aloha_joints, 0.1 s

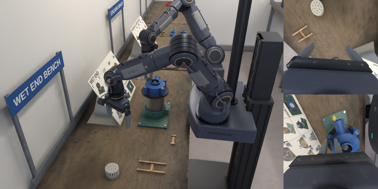R joints -7 32 31 103 -36 66 -21, 405 -44 223, 0 0 -100, -97 23 0, 21. L joints 28 29 25 94 -37 63 -110, 479 313 182, 0 0 -100, 84 -54 0, 110. Torso joints 527. Base. Camera 181 1218 888, 18 -84 -52, -98 -19 -3
[0.481, 0.511, 0.442, 1.634, -0.639, 1.097, -1.913, 1.00, -0.117, 0.566, 0.542, 1.799, -0.623, 1.150, -0.371, 0.19, 0.527, 0.000, 0.000, 0.000]

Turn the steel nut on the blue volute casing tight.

[0.481, 0.512, 0.442, 1.634, -0.640, 1.098, -1.913, 1.00, -0.047, 0.593, 0.644, 1.797, -0.677, 1.185, -0.850, 0.19, 0.527, 0.000, 0.000, 0.000]
